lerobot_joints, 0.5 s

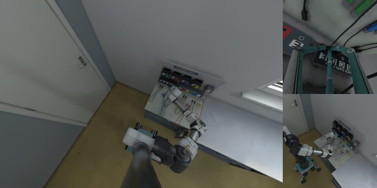R joints 53 30 -79 84 26 -51 -26, 758 -93 829, 62 14 -77, -12 99 9, 9, tips 0 -20 195, 5 2 200, -6 2 199. Torso joints 428. Base. Camera 39 22 1931, 38 18 -91, 41 -91 0
{"j1.pos": 52.7, "j2.pos": 30.4, "j3.pos": -79.1, "j4.pos": 84.5, "j5.pos": 25.5, "j6.pos": -51.1, "j7.pos": -26.2, "grip.pos": 5, "thumb_x.pos": 0.0, "thumb_y.pos": -20.2, "thumb_z.pos": 195.3, "index_x.pos": 5.4, "index_y.pos": 1.6, "index_z.pos": 199.8, "middle_x.pos": -6.0, "middle_y.pos": 2.5, "middle_z.pos": 199.3, "t1.pos": 428.4, "forward.pos": 0.0, "left.pos": 0.0, "turn_left.pos": 0.0}

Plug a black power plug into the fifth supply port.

{"j1.pos": 53.0, "j2.pos": 34.7, "j3.pos": -78.0, "j4.pos": 94.4, "j5.pos": 25.3, "j6.pos": -57.4, "j7.pos": -24.2, "grip.pos": 8, "thumb_x.pos": 0.0, "thumb_y.pos": -19.5, "thumb_z.pos": 195.4, "index_x.pos": 3.4, "index_y.pos": -6.9, "index_z.pos": 196.9, "middle_x.pos": -8.6, "middle_y.pos": -10.2, "middle_z.pos": 196.8, "t1.pos": 428.5, "forward.pos": 0.0, "left.pos": 0.0, "turn_left.pos": 0.0}
